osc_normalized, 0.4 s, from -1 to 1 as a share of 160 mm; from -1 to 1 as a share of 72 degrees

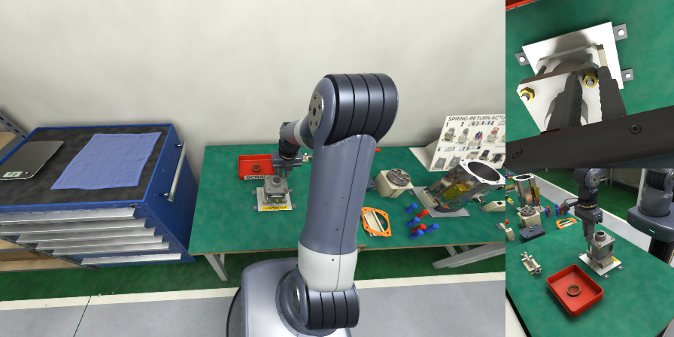R 492 -4 140, 0 0 -100, 3 -100 0, 20. Base. Head -3 50. Camera 18 149 753, 64 -3 -77, -5 -100 0

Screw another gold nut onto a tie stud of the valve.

[0.002, -0.002, 0.002, 0.001, 0.000, 0.663, 0.65, 0.000, 0.000, 0.000, 0.000, 0.000]
